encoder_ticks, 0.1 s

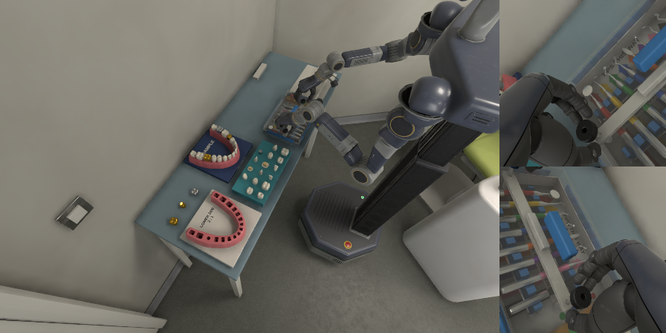R joints 67 48 -103 99 44 -50 3, 463 -153 74, 0 0 -100, 81 58 0, 29, tips 15 24 124, 23 69 125, 6 69 125, -10 41 60, -22 41 53. L joints -21 7 2 99 -3 -69 4, 470 68 76, -1 0 -100, -97 25 1, 30, tips 16 -24 124, 24 -69 126, 6 -69 125, -10 -40 62, -21 -40 56. Torso joints 712. Base. Camera 253 869 1025, 24 -48 -84, -89 -45 0
2812,2596,880,3174,2553,1481,2087,29,15,24,124,23,69,125,6,69,125,-10,41,60,-22,41,53,1810,2128,2072,3173,2016,1260,2096,30,16,-24,124,24,-69,126,6,-69,125,-10,-40,62,-21,-40,56,712,0,0,2048

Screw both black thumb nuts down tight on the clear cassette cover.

2757,2701,877,3090,2876,1526,1733,30,15,24,124,23,69,125,7,69,125,-10,41,62,-21,39,56,1749,2144,2046,3156,1828,1201,2416,30,15,-24,124,24,-69,126,6,-70,125,-10,-40,64,-21,-40,58,712,0,0,2048
